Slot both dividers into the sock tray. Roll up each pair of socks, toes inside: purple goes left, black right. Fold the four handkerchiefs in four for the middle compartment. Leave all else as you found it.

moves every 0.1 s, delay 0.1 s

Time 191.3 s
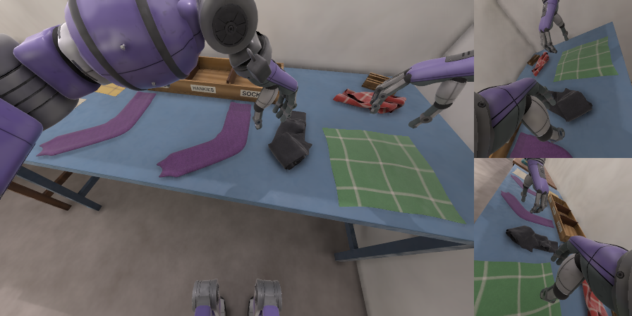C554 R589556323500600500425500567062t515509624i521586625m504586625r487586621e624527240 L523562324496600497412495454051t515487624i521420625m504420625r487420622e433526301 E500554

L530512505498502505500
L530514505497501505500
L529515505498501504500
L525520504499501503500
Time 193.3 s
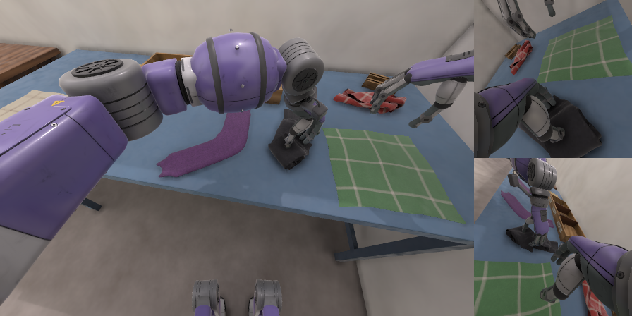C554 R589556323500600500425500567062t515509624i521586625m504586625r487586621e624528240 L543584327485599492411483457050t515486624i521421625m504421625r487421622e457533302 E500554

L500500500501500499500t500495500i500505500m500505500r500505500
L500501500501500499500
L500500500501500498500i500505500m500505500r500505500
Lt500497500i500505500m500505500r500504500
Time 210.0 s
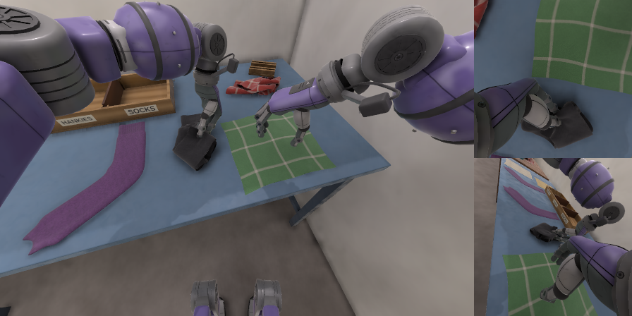C554 R524567316500600500410500543062t515509624i521586625m504586625r487586621e607541272 L475582333462557427474418449002t515466626i522449626m504449626r487453621e438521302 E500554

L495502496502499498500e487495497
L492502495503498498500
L491501493504498498500
L490500492504498498500
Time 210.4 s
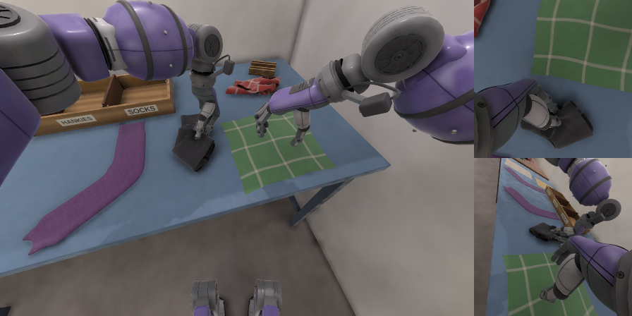C554 R524566316500600500410500543062t515509624i521586625m504586625r487586621e607541272 L472583332464561429473421446002t515466626i522449626m504449626r487453621e430519300 E500554

L490500492504498498500
L490499492504497498500
L491499491504497498500
L492499491504498498500
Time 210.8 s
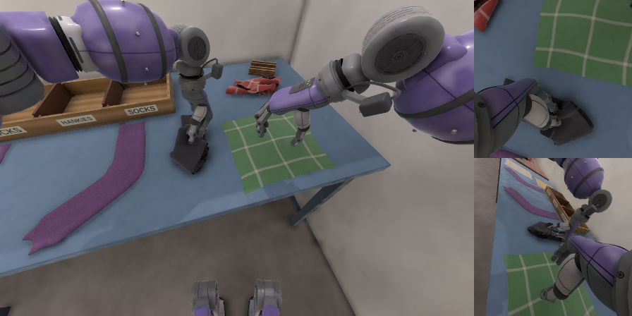C554 R524566316500600500410500543062t515509624i521586625m504586625r487586621e607541272 L468583328468566432473425440002t515466626i522449626m504449626r487453621e423518297 E500554

L492499493504498498500
L494499494502498499500
L496499496501498499500
L498500498
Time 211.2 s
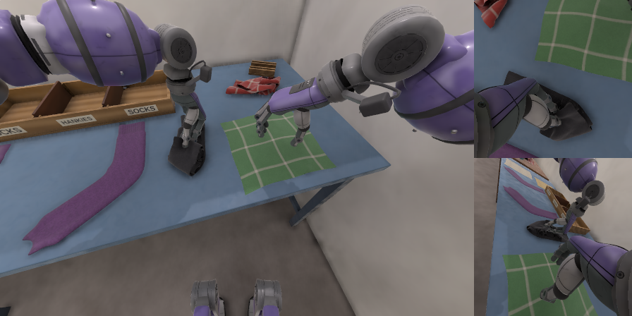C554 R524566316500600500410500543062t515509624i521586625m504586625r487586621e607541272 L465582325472570434473429435002t515466626i522449626m504449626r487453621e415516294 E500554

hold
hold
hold
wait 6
L500499501502500500500
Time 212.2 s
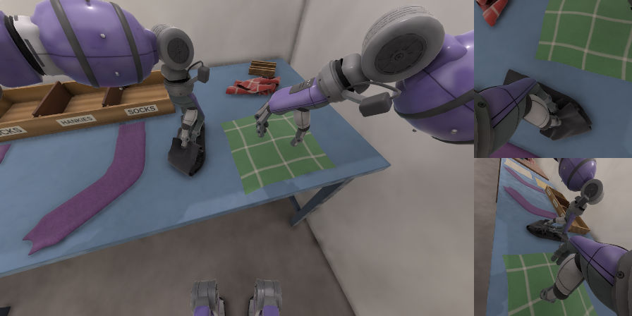C554 R524566316500600500410500543062t515509624i521586625m504586625r487586621e607541272 L465582325473570434473429435002t515466626i522449626m504449626r487453621e415516293 E500554

L501498503503501499500t501480493i498511496m500505497r500499500
L502498503t500491497i499500499m500497499r500492501
L502498503502500499500t500494498i499498499r500493500
L502498503503500499500t500500498i499491499m500492499r500491500
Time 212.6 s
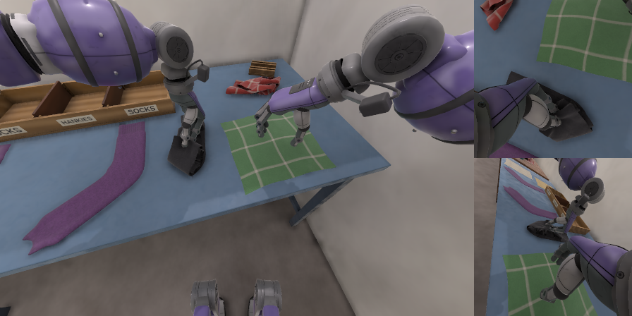C554 R524566316500600500410500543062t515509624i521586625m504586625r487586621e607541272 L466582326474573437472432433004t515466625i522448626m504446626r487447622e414516293 E500554

L502498503t500506498i499483498m500487499r501491499
L501498502501500500500t500508499i499483497m500487499r501490500
Lt500506500i500491499m500494500r500492501
Lt500502501i500500501m500500501r500496501
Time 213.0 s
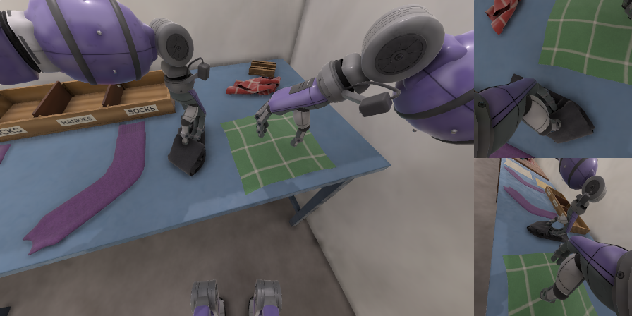C554 R524566316500600500410500543062t515509624i521586625m504586625r487586621e607541272 L466581327474574439471433431025t515472624i521431624m504433625r488436621e414516293 E500554

Lt501493499i500500501m500501500r500499500
Lt501486497i500503499m500502499r500501500
Lt502481494i500507498m500504498r500502500
Lt501487496
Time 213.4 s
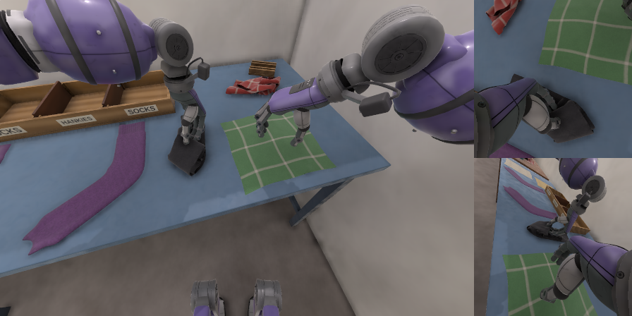C554 R524566316500600500410500543062t515509624i521586625m504586625r487586621e607541272 L466581327474574439471433431009t516460621i521435624m504435624r488436622e414516293 E500554

L501498502501500499500t500494499i500504500m500502500
L503493506503500499500t499506502i500499501m500499501r500499500
L505486510505500498500t499516503i500495501m500495501r500495500e501490499
L506480512507500497500t499519503i500494501m500494501r500494500
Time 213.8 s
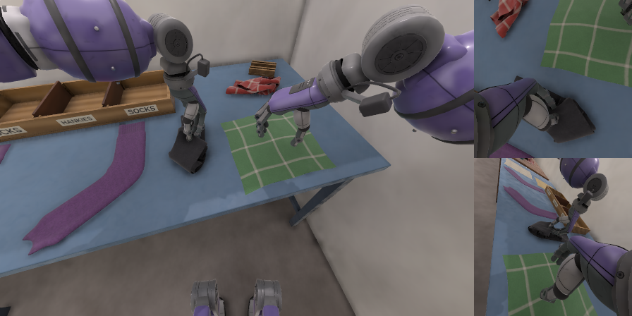C554 R524566316500600500410500543062t515509624i521586625m504586625r487586621e607541272 L467578329475577442470437429011t516462622i521436624m504435625r488435622e415513293 E500554

L504479508509500496500i500495501
L501481501512501495500t500510501i500494500m500495500r500494500
L498483494514503494500i500496500
L496484488514503493500t500507500i500493500m500493500r500493500
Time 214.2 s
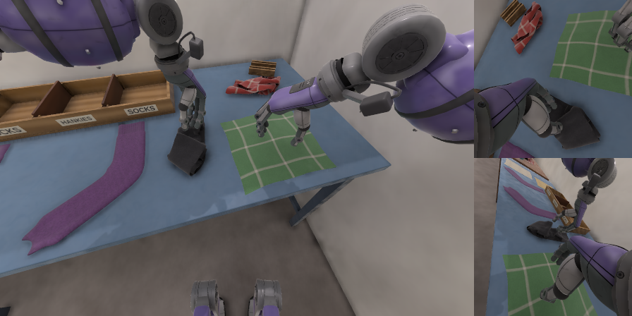C554 R524566316500600500410500543062t515509624i521586625m504586625r487586621e607541272 L468570331480586454466450421033t515477624i521429625m504429625r488429622e411510290 E500554

L495487485514503493500t500504500i500496500m500496500r500497500
L494491483514503493500t500506500i500494500m500494500r500494500
L493495481514503493500r500496500e471501472
L492498480514503493500t500505500i500495500m500496500r500495500
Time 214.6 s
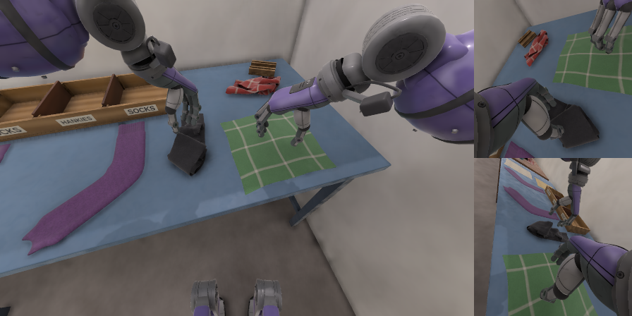C554 R524566316500600500410500543062t515509624i521586625m504586625r487586621e607541272 L466566325489597478457475414047t515484624i521422625m504422625r488421622e395510277 E500554

L492500480513503493500t500504500m500497500r500497500
L492502481511503494500t500504500i500497500m500497500r500497500
L494502484510502494500i500497500m500497500r500497500
L496501488507501496500i500498500r500498500
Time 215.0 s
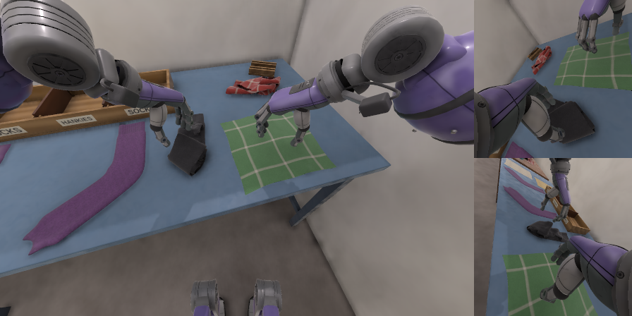C554 R524567316500600500410500543062t515509624i521586625m504586625r487586621e607541272 L463566317498600496452496413055t515488624i521418625m504418625r488417622e384514264 E500554

L497501492504501498500
hold
hold
hold
